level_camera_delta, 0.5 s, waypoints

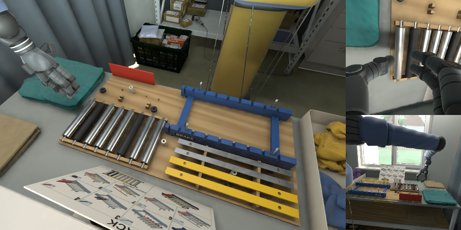R -410 499 476, 28 96 -9, 91 -29 -28, 30, tips 0 -28 176, 15 24 177, -15 24 177. Base. Camera 653, 0 81 59, 100 0 0

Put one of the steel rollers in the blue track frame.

R476525469497502496503t500499501i500503501m500503501 B500500500
